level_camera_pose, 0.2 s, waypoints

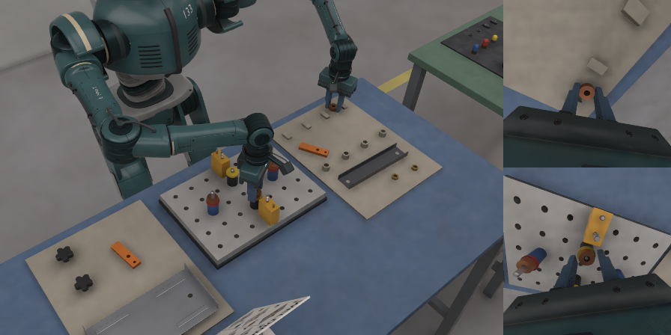R 38 1031 910, 0 100 0, -36 0 -93, 38. L 292 1102 1340, 0 100 1, -85 0 53, 27. Base. Camera 1971, 2 72 69, 100 -3 0
R510758478500600500464500407038 L573775585500600501415500553027 B500500500

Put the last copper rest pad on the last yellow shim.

R505750473499600500464499407035 L568768580500600501415500553000
